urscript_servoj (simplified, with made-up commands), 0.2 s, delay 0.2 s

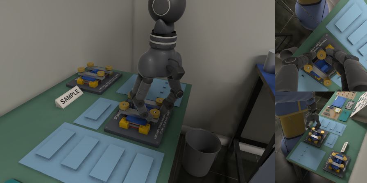R joints 117 7 -107 134 -62 11 135, 436 91 870, -1 0 -100, 18 98 0, 28, tips 0 -27 177, 15 24 178, -15 24 178. Torso joints 562. Camera 114 341 1157, 75 -44 -50, -49 -87 4
servoj([2.0467, 0.1262, -1.8632, 2.3337, -1.0787, 0.1937, 2.3622])
rq_move(208)
set_thumb([0.000, -0.027, 0.177])
set_index([0.015, 0.024, 0.178])
set_middle([-0.015, 0.024, 0.178])
set_torso([0.562])

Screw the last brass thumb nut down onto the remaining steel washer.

servoj([2.0719, 0.1186, -1.8889, 2.3322, -1.0458, 0.1961, 1.5776])
rq_move(207)
set_thumb([0.000, -0.026, 0.176])
set_middle([-0.015, 0.025, 0.178])
